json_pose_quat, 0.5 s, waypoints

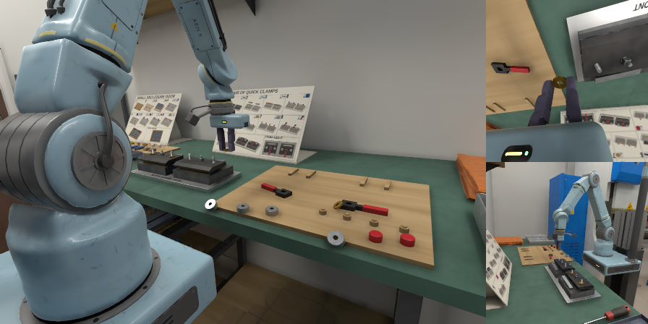R 469 92 120, 0 0 -100, 0 100 0, 21. Base. Camera -61 -343 267, 79 55 -28, 56 -83 -6
{"arm": {"position": [0.469, 0.092, 0.120], "rotation": [0.002, 0.000, 1.000, 0.000], "gripper": 0.021}, "base": [0.000, 0.000, 0.000]}

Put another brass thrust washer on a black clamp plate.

{"arm": {"position": [0.480, 0.232, 0.122], "rotation": [0.002, -0.001, 1.000, 0.001], "gripper": 0.017}}
